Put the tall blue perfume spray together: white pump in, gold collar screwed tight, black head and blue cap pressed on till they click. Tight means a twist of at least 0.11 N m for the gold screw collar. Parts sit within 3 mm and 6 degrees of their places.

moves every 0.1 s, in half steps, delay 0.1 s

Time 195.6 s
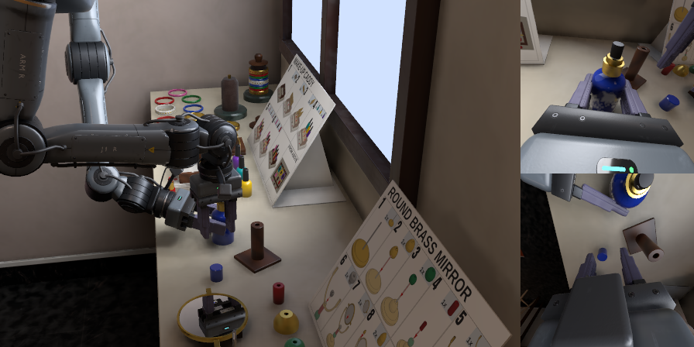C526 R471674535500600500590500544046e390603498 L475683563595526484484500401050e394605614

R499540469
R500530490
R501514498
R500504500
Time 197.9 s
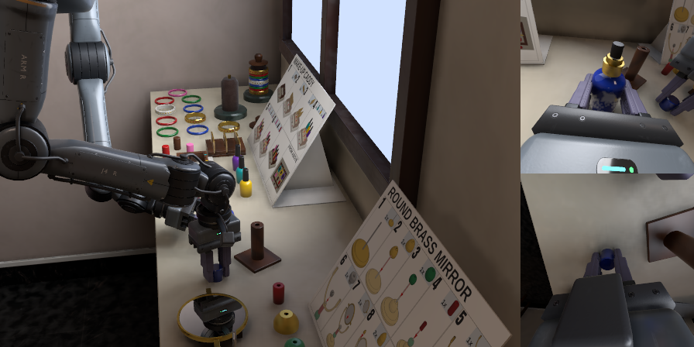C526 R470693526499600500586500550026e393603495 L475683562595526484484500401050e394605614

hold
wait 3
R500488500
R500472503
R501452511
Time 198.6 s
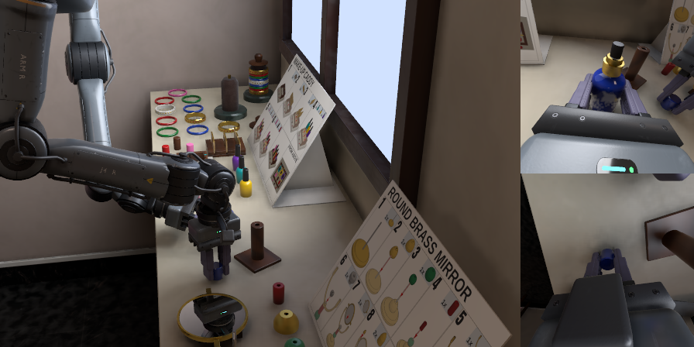C526 R470691526500600500586500550025e393603495 L475683562595526484484500401050e394605614

R503434522
R502424542
R504424559500500500500
R506426569
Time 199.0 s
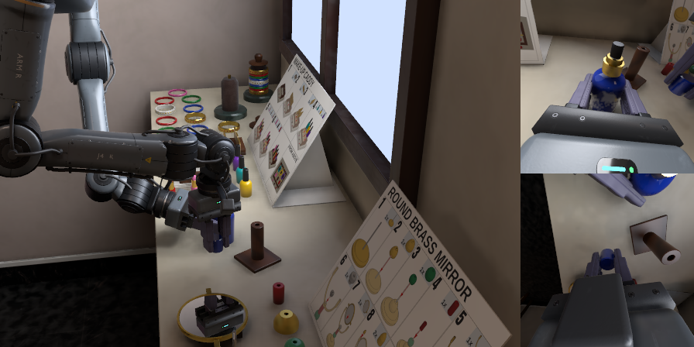C526 R470676534500600500586500550025e390603497 L475683562595525484484500401050e394605614

R507428572
R506432576
R504440578
R506464576
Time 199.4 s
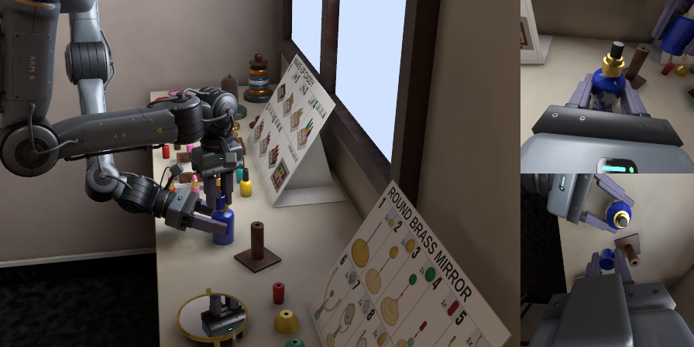C526 R472661550500600500586500550025e395604500 L475683562595525484484500401050e394605614

R505492571
R503514548
R501526524
R499520507
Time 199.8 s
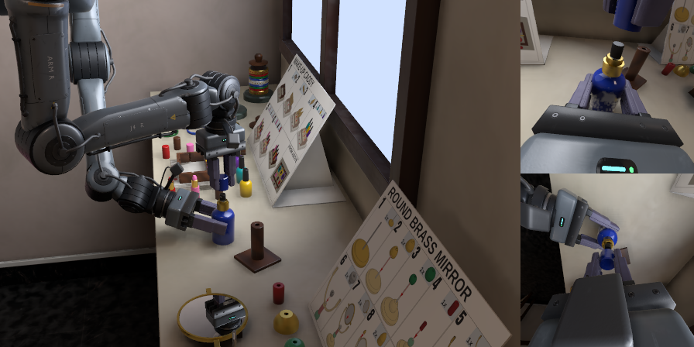C526 R473659562500600500586500550025e403606504 L475683563595525484484500401050e394605614

R500508503
hold
R501500498
hold
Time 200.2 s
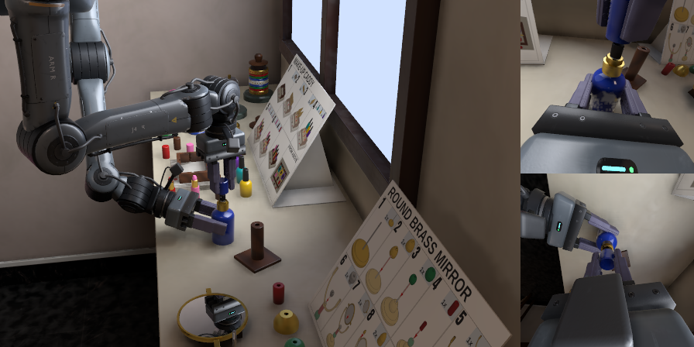C526 R473662563500600500586500550025e404606505 L475683563595526484484500401050e394605614

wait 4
R500502500
R500506500
R500508500
R500508500
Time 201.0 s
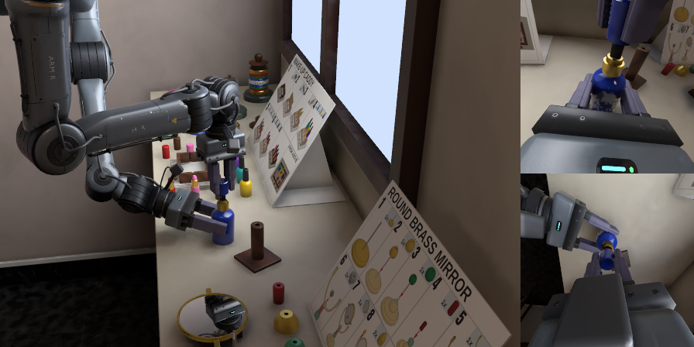C526 R473662563500600500586500550025e404606504 L475683563595526484484500401050e394605614

R500508500
R500510500
R500510500
R500508500
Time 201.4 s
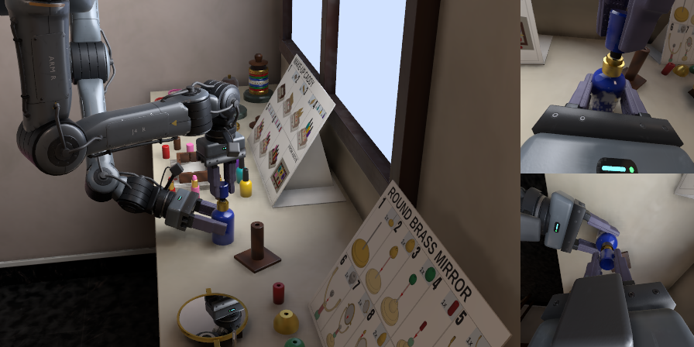C526 R473664563500600500586500550025e405606504 L475683563595526484484500401050e394605614

R500508500
R500508500
R500508500
R500506500
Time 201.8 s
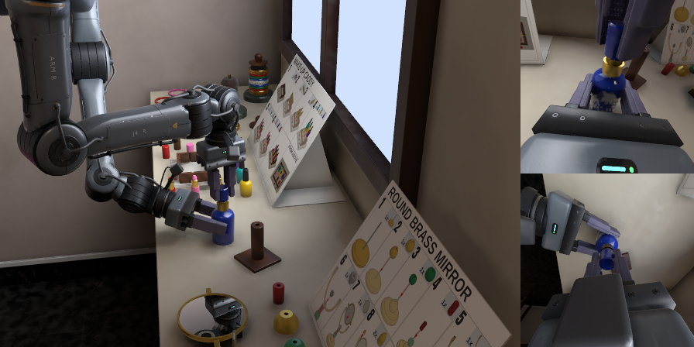C526 R472666563500600500586500550025e405606504 L475683562595526484484500401050e394605614

hold
R500502500
R500504500
hold
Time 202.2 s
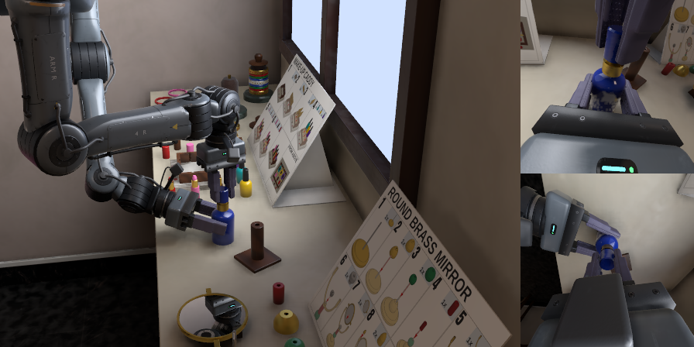C526 R473667563500600500586500550025e405606504 L475683563595526484484500401050e394605614

R500502500
R500502500
R500502500
hold
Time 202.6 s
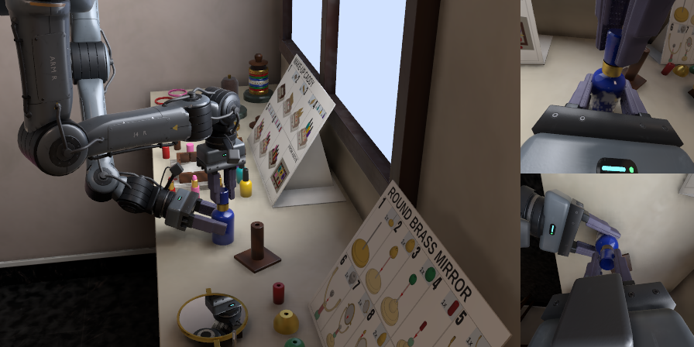C526 R473668563500600500586500550025e405606503 L475683563595525484484500401050e394605614

hold
R500504500
R500508500
R500510500
R500512500
R500516500
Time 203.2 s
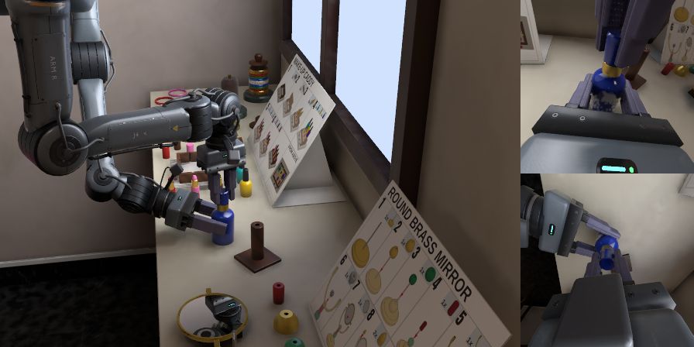C526 R473668563500600500586500550025e405606504 L475683563595525484484500401050e394605614

R500518500
R500520500
R500522500
R500524500
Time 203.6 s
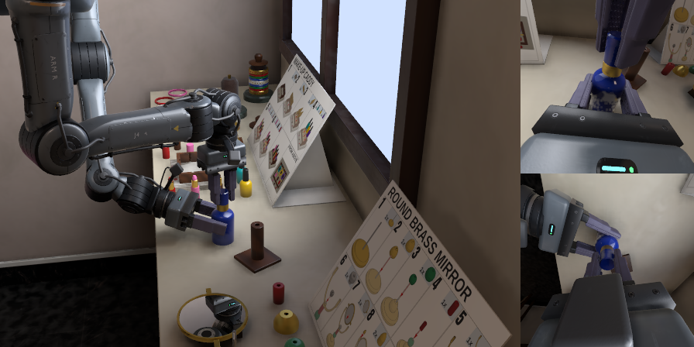C526 R473668563499600500586501550026e406606504 L475683563595525484484500401050e394605614

R500520500
R500512500501506498500
R500504500501514498500
R500502500501524498500
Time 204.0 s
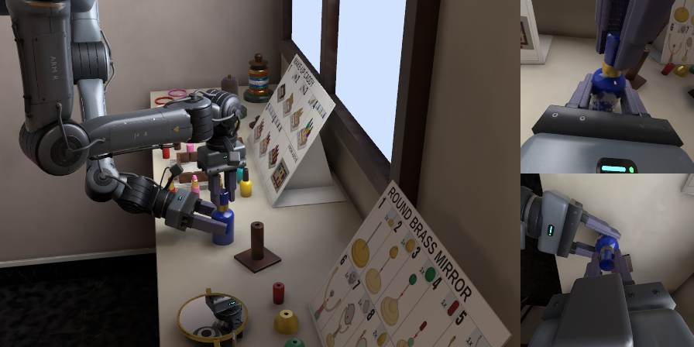C526 R473669563499600500587501550025e406606504 L475683563595525484484500401050e394605614

R500502500501532498500
R499502502501536498500
R500502503501536498500
R502502501501538498500
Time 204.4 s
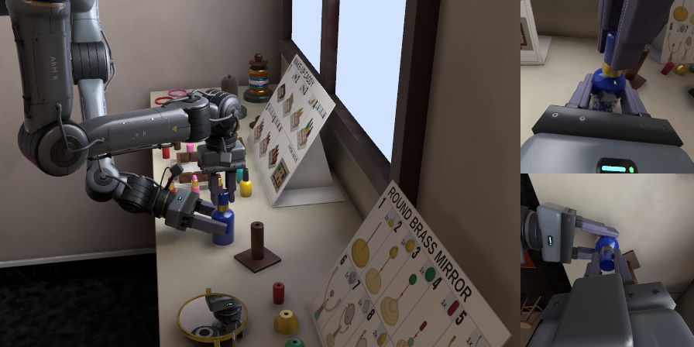C526 R472669563499600500596501529025e405606503 L475683563595525484483500401050e394605614

R500502500501538498500
R500502500501538498500
R500502500501536498500
R502502501501524498500
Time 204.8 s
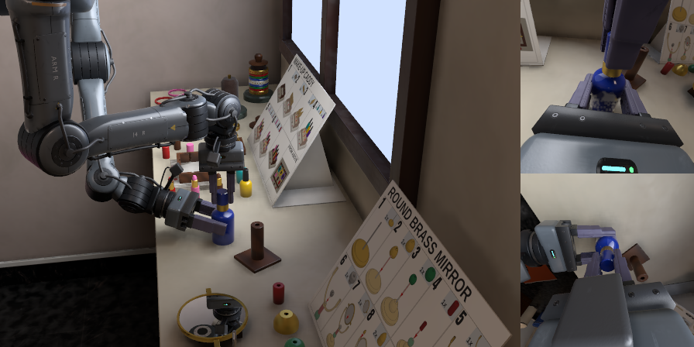C526 R472669563499600500600501504025e406606503 L475683562595525483482501402050e394605615

hold
hold
hold
R500502500501500498525 L500500500499500502528
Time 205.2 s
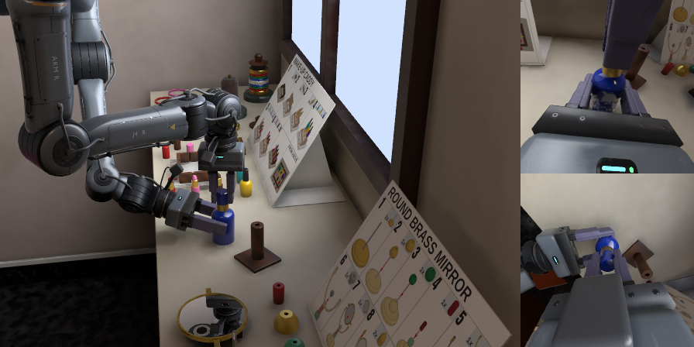C526 R473669563499600500600501493025e406606503 L475683563596525484483501401050e394605614

hold
hold
hold
hold
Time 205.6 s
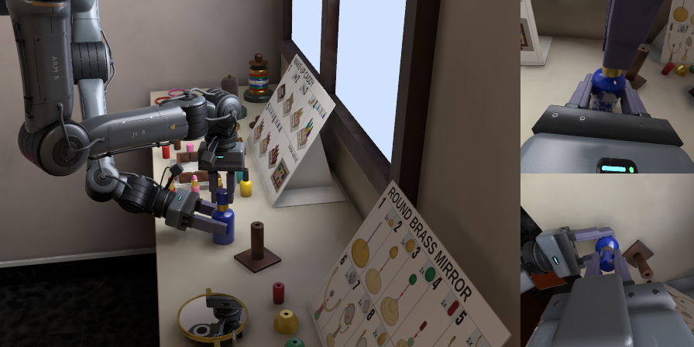C526 R473669563499600500600501493025e406606503 L476682563596525484483501401056e394605614

hold
hold
hold
R500494500 L494498501
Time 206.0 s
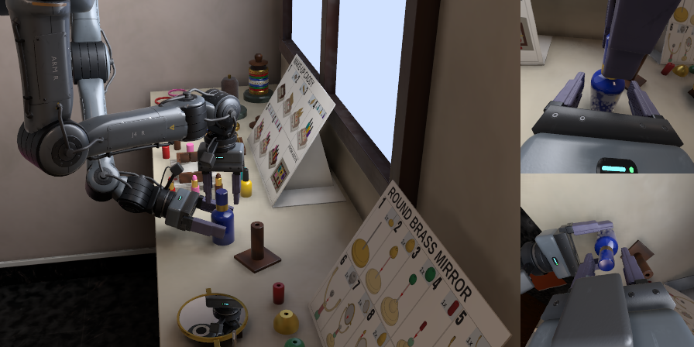C526 R473669563500600500600500493050e405606503 L475682563595525484483500401078e394605615

R500484500 L485496503
R500464500 L467492507
R500438500 L447488509
R500424500e510500490 L434484512
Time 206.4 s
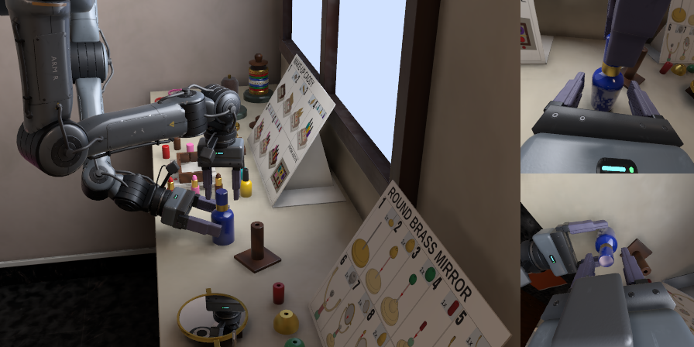C526 R473665563500600500600500493050e405606502 L472681563595525484483500401078e392605618

R500422500e515500491 L430482511
R500434500e512500497 L444482509
R500454500e509502502 L462488506
R500476500e506502502 L481494505
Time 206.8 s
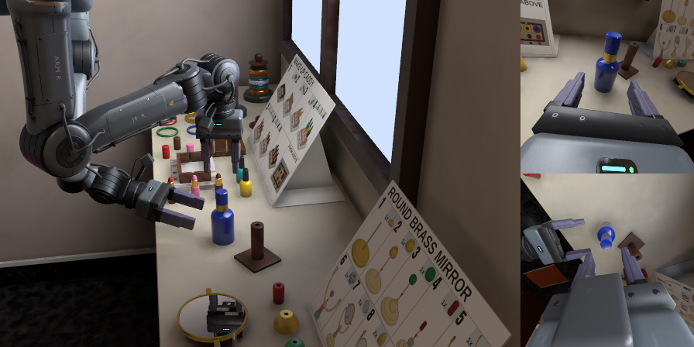C526 R472649563500600501600500493050e407606501 L458678565595526484483500401078e383605625

R500490500e502500501
L500500500
hold
hold
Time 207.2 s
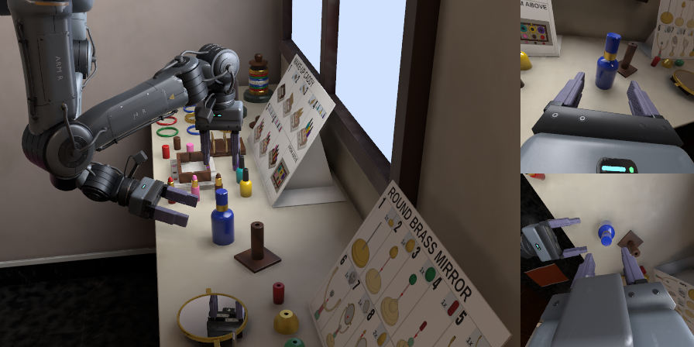C526 R472645563500600500600500493050e408606501 L455677566595526484483500401078e382605626

hold
hold
hold
hold
